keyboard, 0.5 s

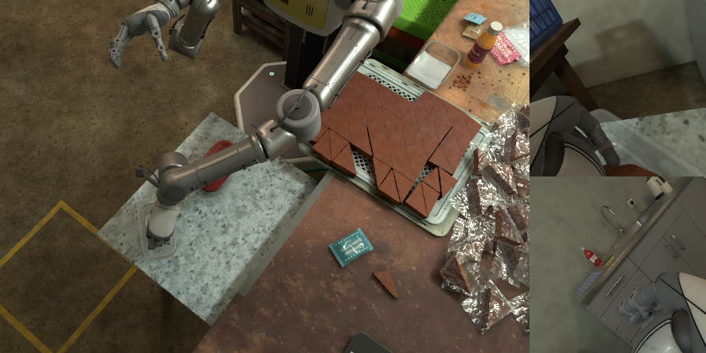R -283 861 718, 7 19 -98, -100 6 -5, 104, tips 9 -10 133, 25 112 135, 7 113 135, -11 113 131. L -267 1194 379, -17 99 2, 16 0 99, 11, tips 16 -31 122, 18 -70 124, 7 -46 78, -11 -43 70. Camera 1219, 2 91 42, 100 -2 0

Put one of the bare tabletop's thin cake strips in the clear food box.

L> f1 z5 thumb 0 5 1 index 0 -6 1 middle 0 -1 1 ring 0 0 1
